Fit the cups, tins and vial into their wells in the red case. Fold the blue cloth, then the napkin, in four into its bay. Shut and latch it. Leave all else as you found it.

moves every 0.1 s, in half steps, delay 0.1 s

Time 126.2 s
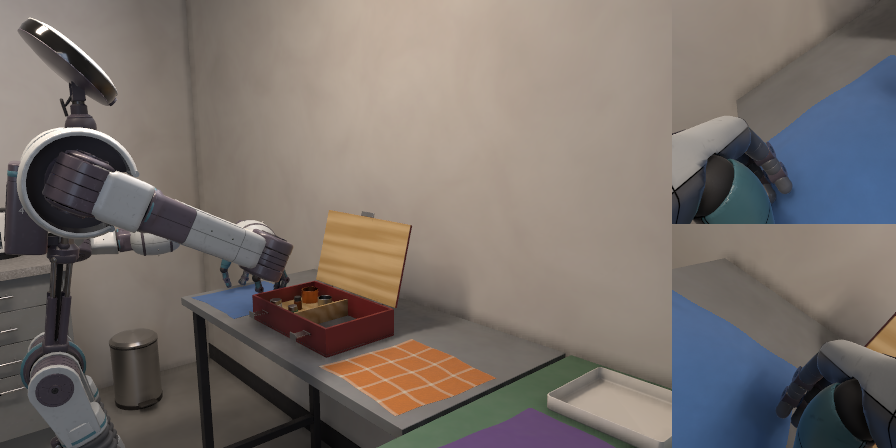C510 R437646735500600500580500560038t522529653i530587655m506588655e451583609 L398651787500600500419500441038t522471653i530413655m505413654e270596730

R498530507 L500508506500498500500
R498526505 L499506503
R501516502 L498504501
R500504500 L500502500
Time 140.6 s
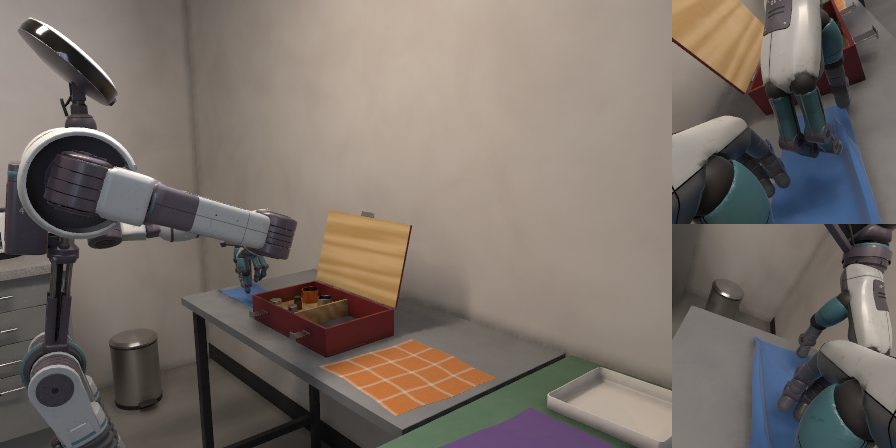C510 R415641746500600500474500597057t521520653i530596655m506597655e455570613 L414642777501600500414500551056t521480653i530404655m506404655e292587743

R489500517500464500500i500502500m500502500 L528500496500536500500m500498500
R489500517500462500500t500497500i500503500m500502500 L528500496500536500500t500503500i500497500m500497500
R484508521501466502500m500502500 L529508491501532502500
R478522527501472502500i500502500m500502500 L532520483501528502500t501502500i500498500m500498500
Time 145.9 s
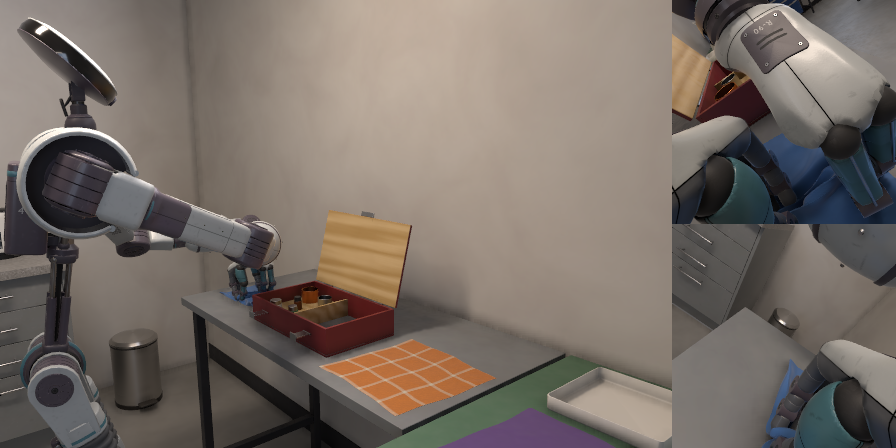C510 R408654756500600501439499579005t521543653i529567654m506570654e437579628 L426655770501600500440500580005t522456653i530430654m506430654e317594741

Rt503519494m501494498 L500504500t502482494m500505498
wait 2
Rt503518494i499488496m500494498 Li499511496m500504499
hold
R500504500 Li499512496m500505498
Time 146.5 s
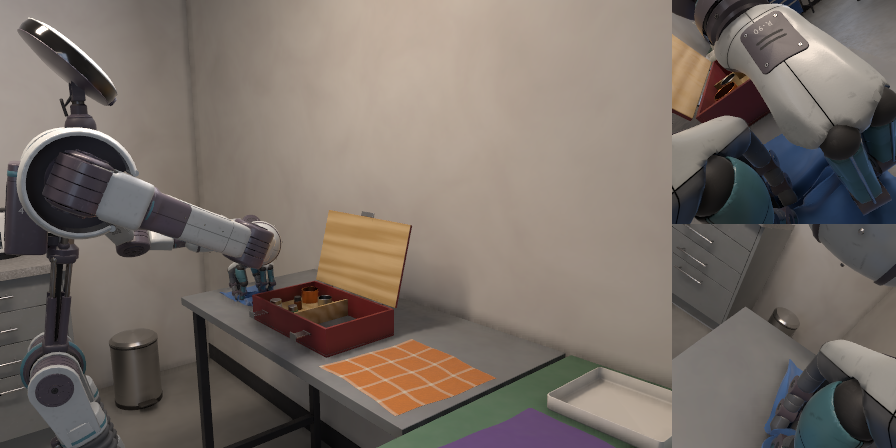C510 R408654756500600500439500579001t521545652i530566654m506567654e437578628 L426655770501600500440500580000t522452652i530432653m506433653e317594741

Rt503519493i500488495m500494497 Lt501483494
Rt503520493
R500502500 L501504502i499512495
R500500500 L501500502
R502494499 L501494502
R500488500 L501488502
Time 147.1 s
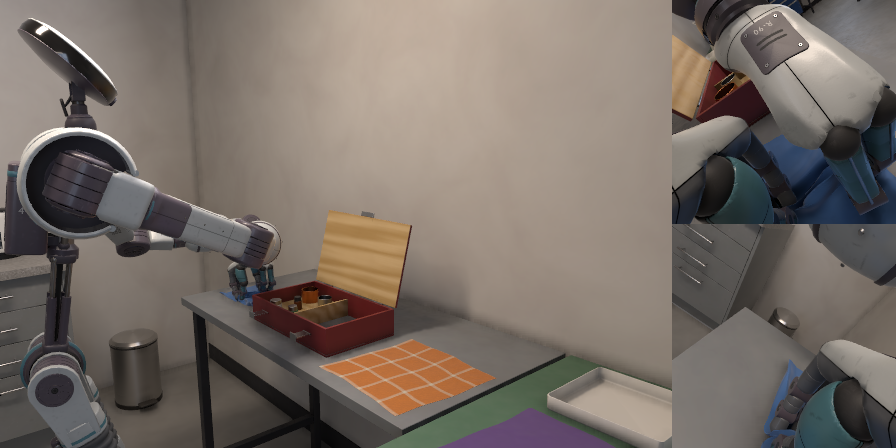C510 R408654756500600500439500579000t521545652i530565654m505567654e437578628 L426655770500600500440500580000t522452652i529432654m506434653e317594741

R501474502 L503476501
R503462501 L505462502
R508448499m501494498 L511448500
R513440495 L513440495m500504499
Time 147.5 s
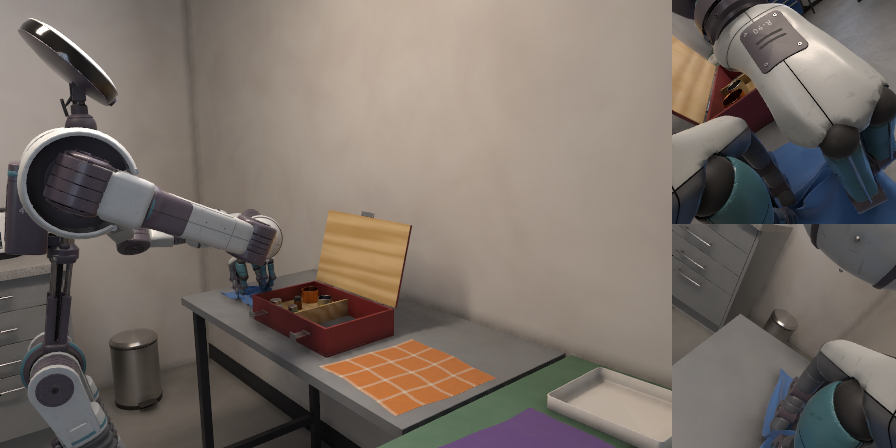C510 R409645756500600500439500579000t521545652i530565654m506566654e440575627 L427646770501600500440500580000t522452652i529432654m506434653e317592743

R518434487i499488495e534464487 L518434487
R524430478e543460477 L524428478
R527424470 L527426470t502482493i500513495m501504498
R529424463 L529426463
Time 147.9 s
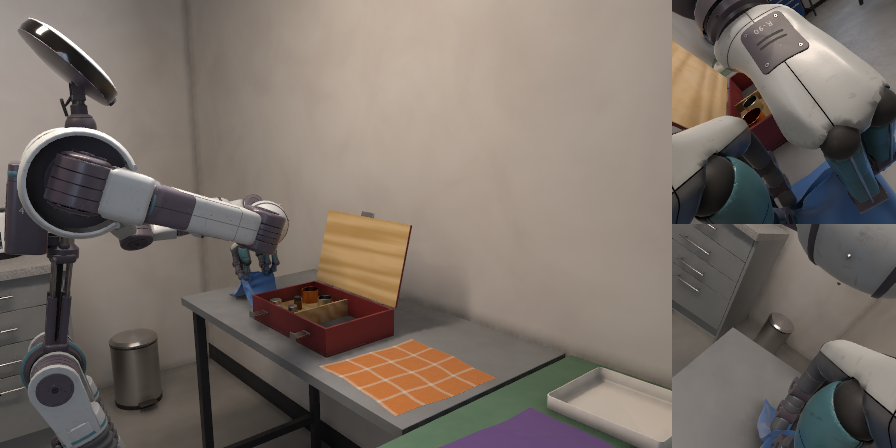C510 R413632753501600501439500579000t521545652i529565654m506566654e446568624 L431633767501600500440500580000t522452652i529432654m505435653e318589744

R530424461 L532422460
R530422461e544460464 L532422460
R531424463e545444466 L533424462
R533424462e541444467 L531424463
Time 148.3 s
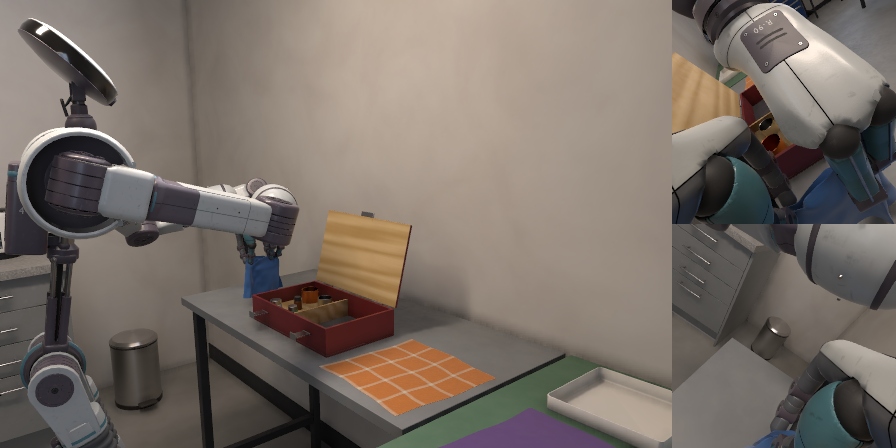C510 R419614744500600501439499579000t521545652i529565654m506566654e456561616 L438616759500600501440500580000t522452652i529432654m506435653e323586746

R531424463e536454465 L530424461
R530424461 L530424461
R526434467 L526434467
R520450475 L520448475
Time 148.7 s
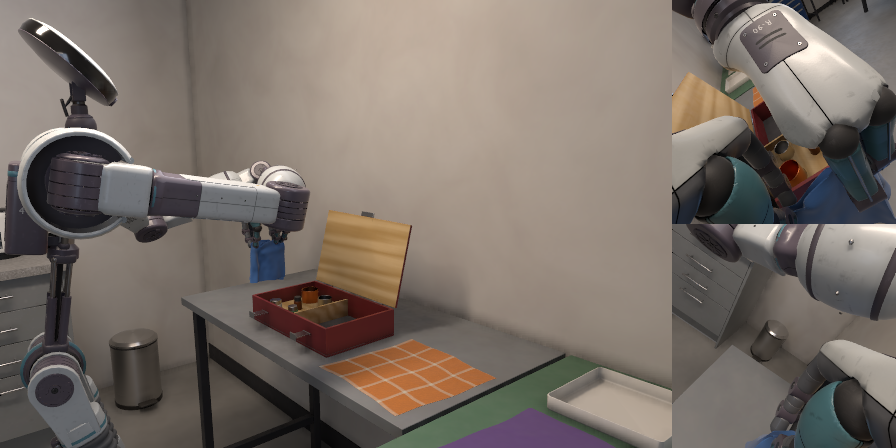C510 R426598736501600501439500579000t521545652i529565654m506566654e465550608 L444599751500600500440500580000t522452652i529432654m506435653e330582747

R510474488 L511474485
R506490498 L505490496
L501500502
hold
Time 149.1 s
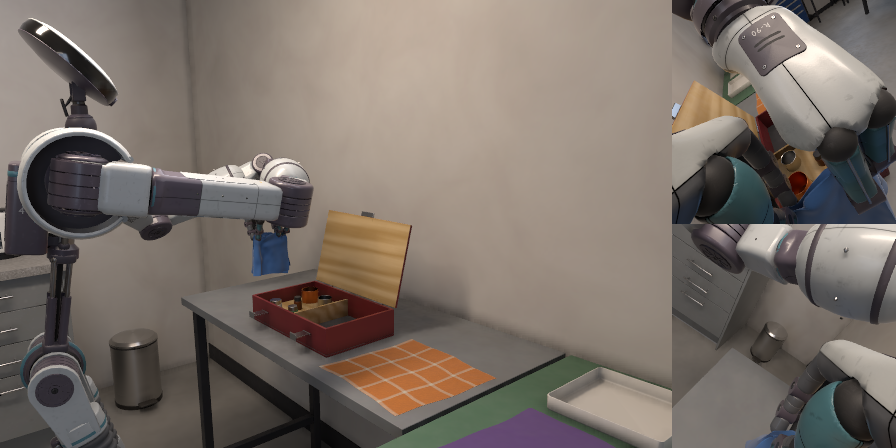C510 R428593734500600500439500579000t521545652i529565654m506566654e467547605 L446594748500600500440500580000t522452652i529432654m506435653e334581747

hold
R499500498
hold
hold
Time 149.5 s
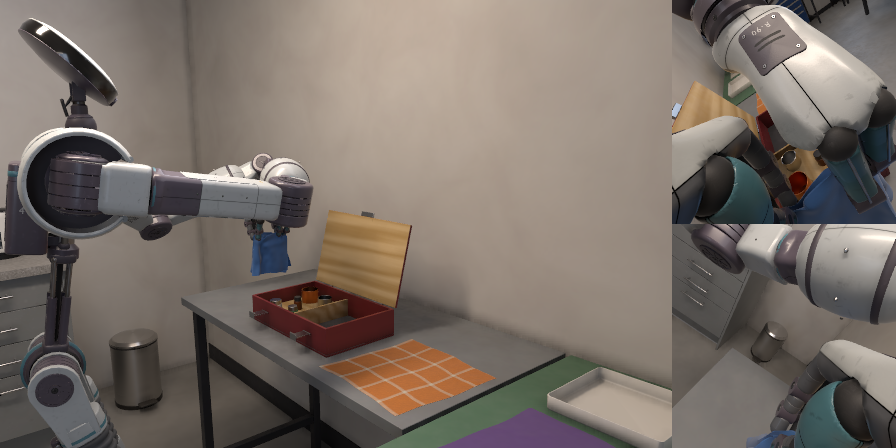C510 R428593733500600500439500579000t521545652i529565654m506566654e467547605 L446594748500600500440500580000t522452652i529432654m506435653e334581747

hold
hold
hold
hold
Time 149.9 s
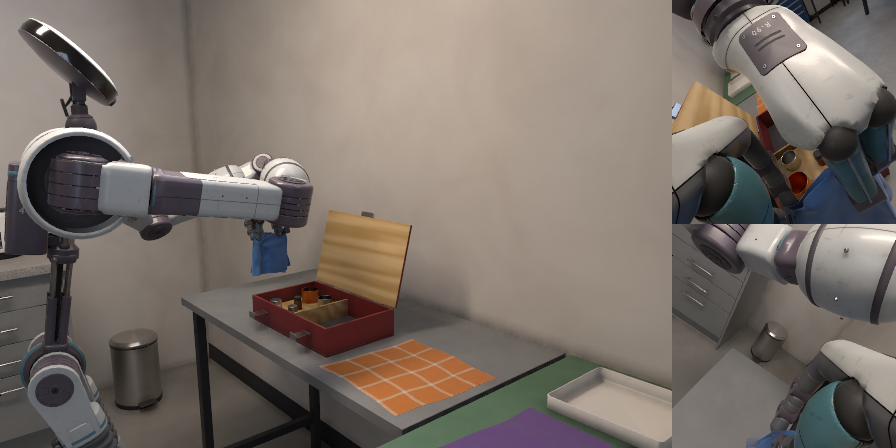C510 R428593734500600500439500579000t521545652i529565654m506566654e467547605 L446594748500600500440500580000t522452652i529432654m506435653e334581747

hold
hold
hold
hold
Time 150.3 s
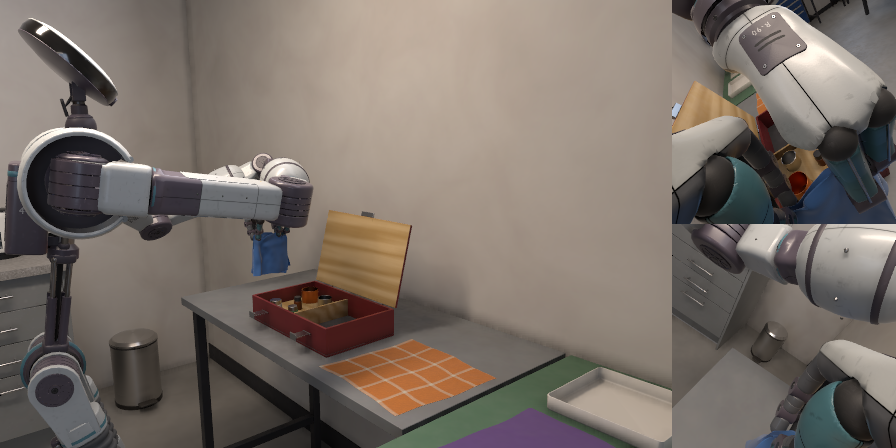C510 R428593734500600500439500579000t521545652i529565654m506566654e467547605 L446594748500600500440500580000t522452652i529432654m506435653e334581747

hold
hold
hold
hold
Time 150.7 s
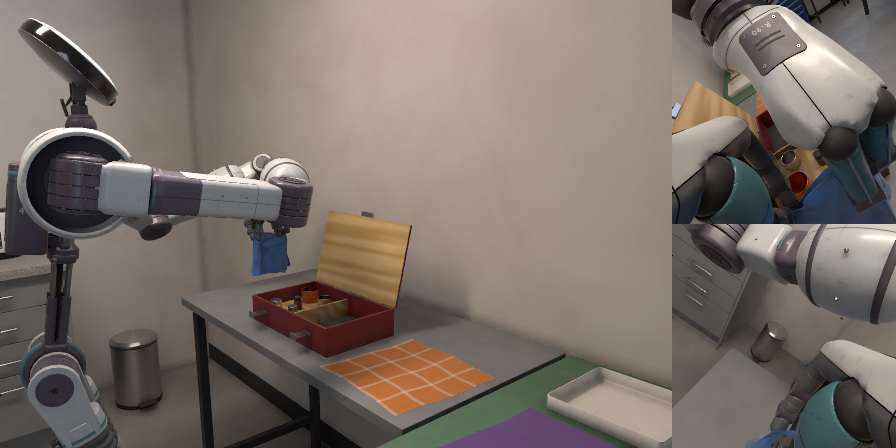C510 R428593734500600500439500579000t521545652i529565654m506566654e467547605 L446594748500600500440500580000t522452652i529432654m506435653e334581747

hold
hold
hold
hold
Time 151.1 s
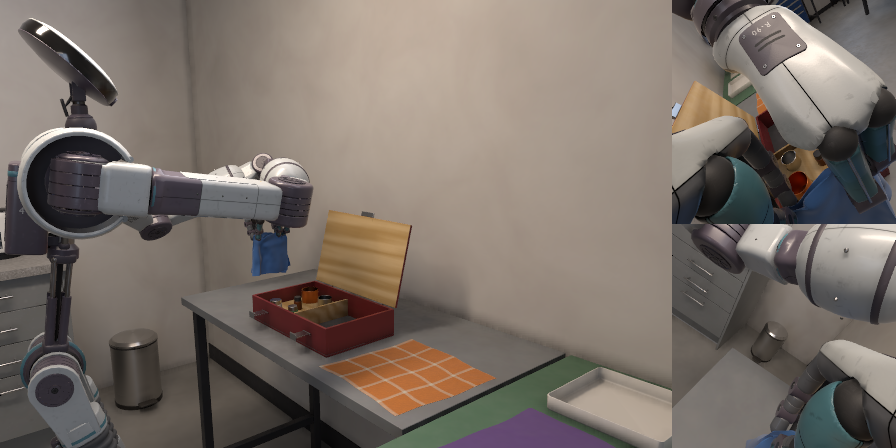C510 R428593734500600500439500579000t521545652i529565654m506566654e467547605 L446594748500600500440500580000t522452652i529432654m506435653e334581747

hold
hold
hold
hold
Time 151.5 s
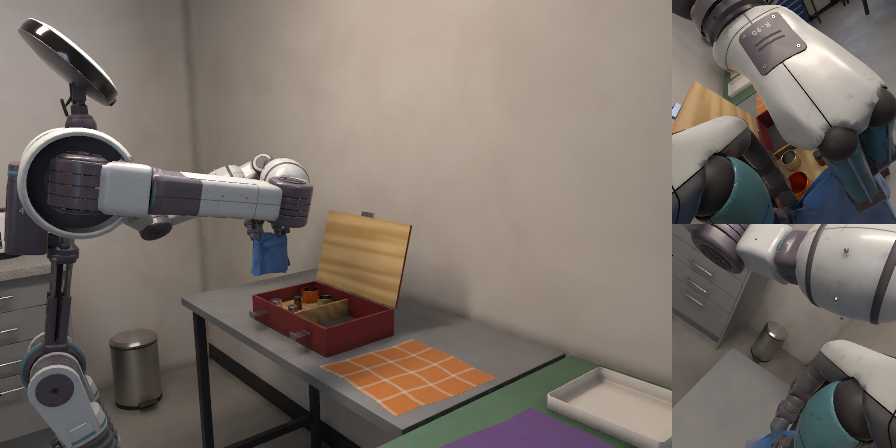C510 R428593734500600500439500579000t521545652i529565654m506566654e467547605 L446594748500600500440500580000t522452652i529432654m506435653e334581747

hold
R516496481 L517496483
R536492460e522494457 L536492460500498500500
R558490437e532494437 L558490437
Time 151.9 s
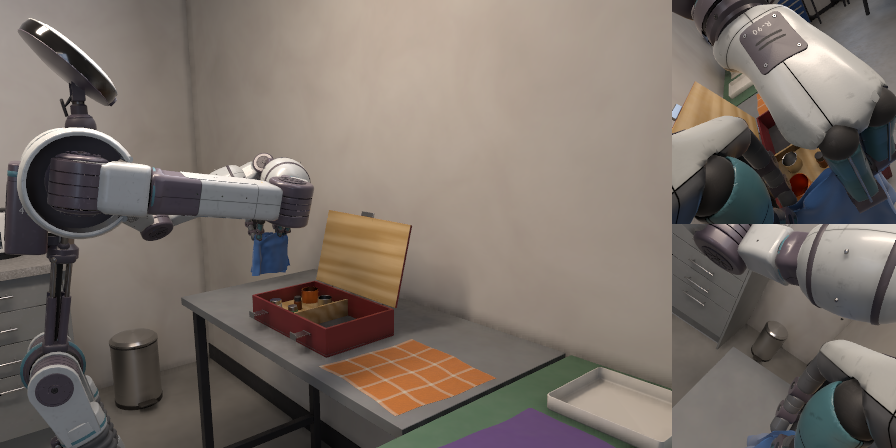C510 R430592731500600500439500579000t521545652i529565654m506566654e468547604 L448593746500600500440500580000t522452652i529432654m506435653e335581747

R569490422e534498425 L569488422
R571492415e533502417 L571492417
R567494417e528502417 L567494417
R564496416e526502415 L562496416
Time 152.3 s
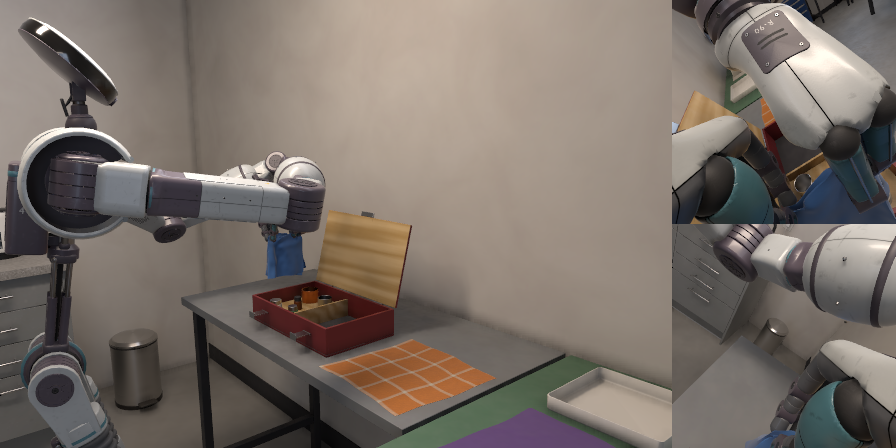C510 R444590715500600501439499579000t521545652i529565654m506566654e475547588 L463591729500600500439500580000t522452652i529432654m506435653e348582743

R562500416e522504417 L562498416
R563500414e518504418 L564500416
R565500413498498501500e514502418 L565500413
R565500413e510500419 L565500413
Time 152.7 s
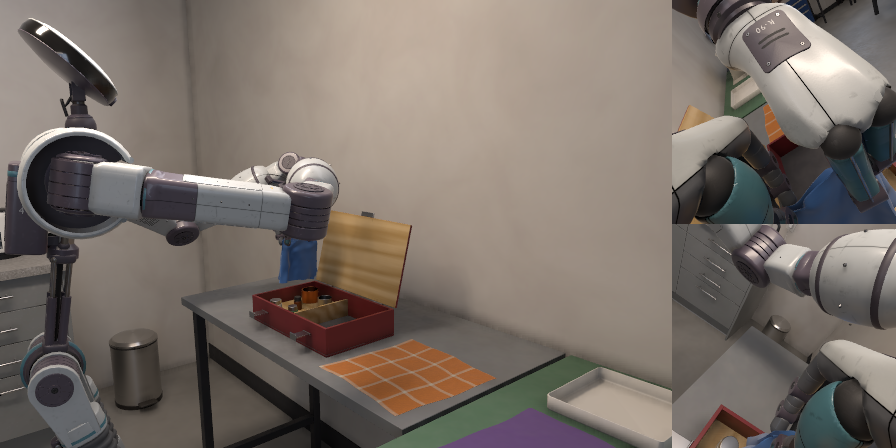C510 R458590696500600501439500579000t521545652i529565654m506566654e480548569 L476591711500600500439500580000t522452652i529432654m506435653e361584736

R563500414e506500421 L564500416
R564500416e504500421 L562500416
R562500416e501500425 L562500416
R562500416e499500425 L563502414
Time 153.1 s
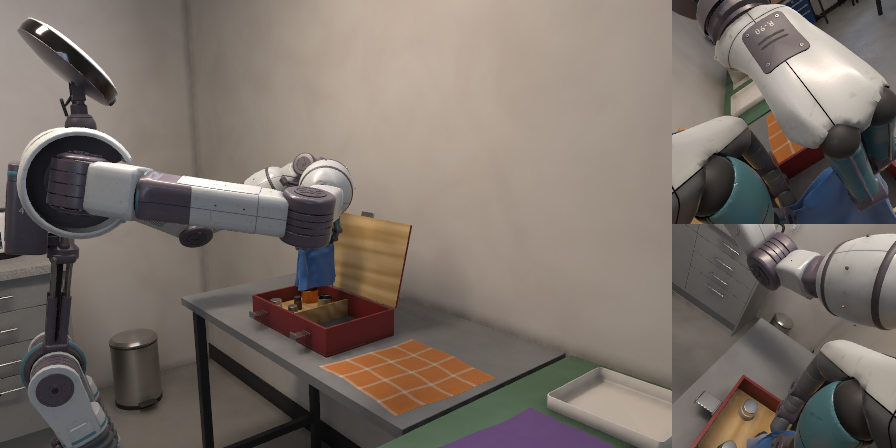C510 R472590677500600501438500579000t521545652i529565654m506566654e481548550 L490591692500600500439500580000t522452652i529432654m506435653e376584728

R563500414e498498426 L565498413
R565504413e495498429 L563502414
R563506414e491498433 L564506416
R564508416e489498438 L564510416
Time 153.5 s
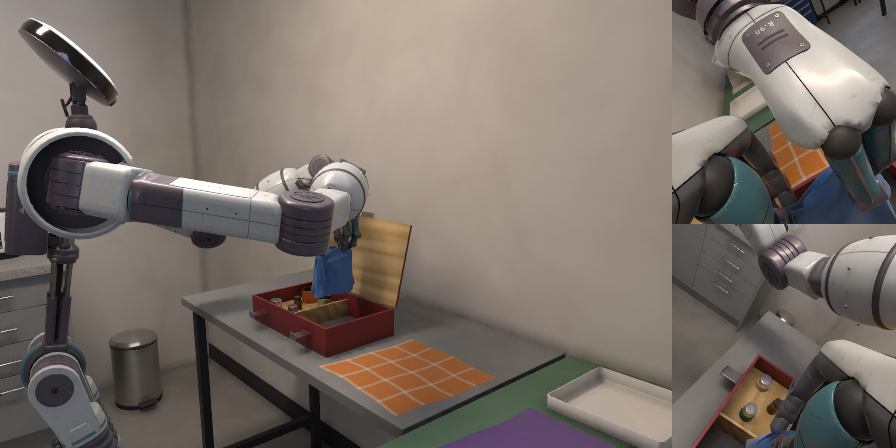C510 R487590656500600501438500579000t521545652i529565654m506566654e480548530 L506592671499600500439500580000t522452652i529432654m506435653e393581714

R562516416e488502440 L562516416
R562524416e488504445 L560522417
R560526417e488504447 L561526419
R560528417e486504452 L561528419
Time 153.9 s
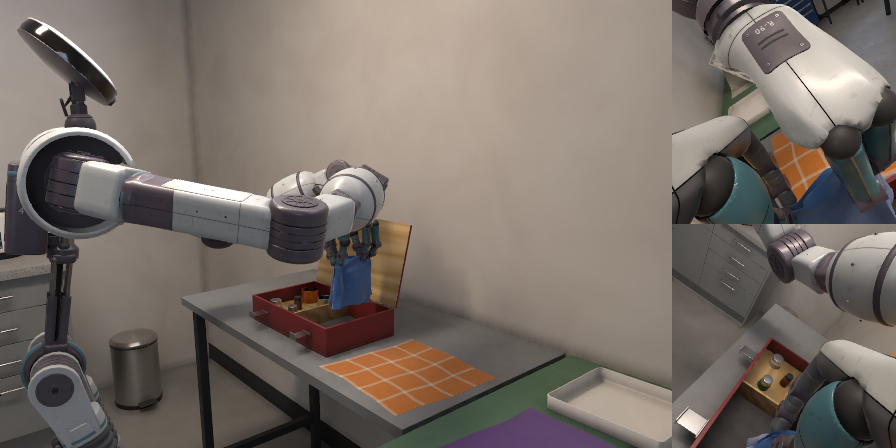C510 R501595638500600501438500579000t521545652i529565654m506566654e477549518 L519596652499600500439500580000t522452652i529432654m506435653e405579700

R559536420e486508456 L560534422
R550544434e487510466 L551542431
R535558450 L535560452
R507564489 L507566491
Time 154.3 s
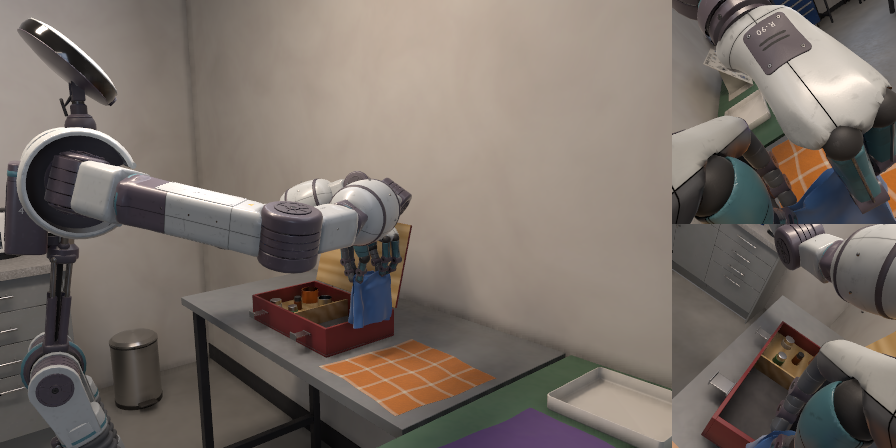C510 R511605623500600501438499579000t521545652i529565654m506566654e474552510 L530606637499600500440499580000t522452652i529432654m506435653e412578687

R482560526 L483562528
R463554550 L466554551
R457544557e504520528 L458548559
R456538558e506516532 L456538559
